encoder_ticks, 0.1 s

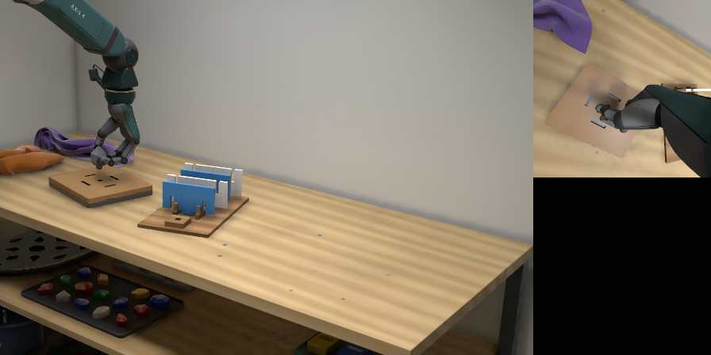R joints 5 37 90 55 24, 567 -21 76, -56 29 -78, 67 -38 -63, 0, tips 60 44 115, 20 40 114, 5 43 114. Torso joints 612. Base. Camera -718 -1240 602, 81 50 -30, 54 -84 3
2110,2473,3068,2677,2316,0,60,44,115,20,40,114,5,43,114,612,0,0,2048

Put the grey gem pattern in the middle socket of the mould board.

2111,2487,3073,2656,2316,0,52,46,118,20,39,113,5,43,114,612,0,0,2048
